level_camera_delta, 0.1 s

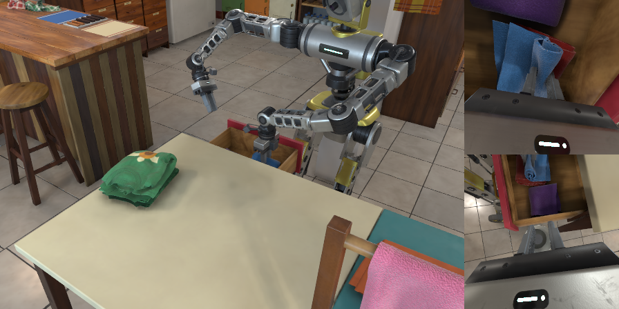R -79 775 1482, 34 80 -49, -54 -26 -80, 26. L 140 919 1308, 3 100 4, 63 -5 78, 20. Base. Camera 1659, 0 56 83, 100 -1 0

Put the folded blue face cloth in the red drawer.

R500500500 L503500504503500497510 B500500500
